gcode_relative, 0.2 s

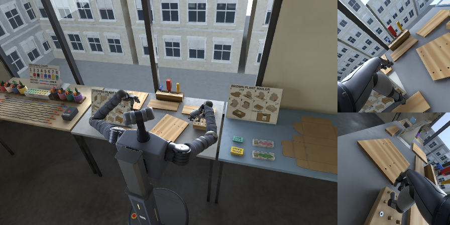R 622 -127 868, 0 0 -100, -12 99 0, 8, tips 17 30 106, 18 64 108, 6 44 74, -10 40 66, -21 39 59. L 445 316 1067, 0 0 -100, -100 0 0, 96, tips 15 12 123, 21 -106 124, 4 -106 125, -13 -107 122, -28 -104 102. Base. Camera -671 -554 2225, 66 34 -67, 39 -92 -8

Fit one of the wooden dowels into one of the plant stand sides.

T1 G91 G1 X0.2 Y-1.2 Z-12.9
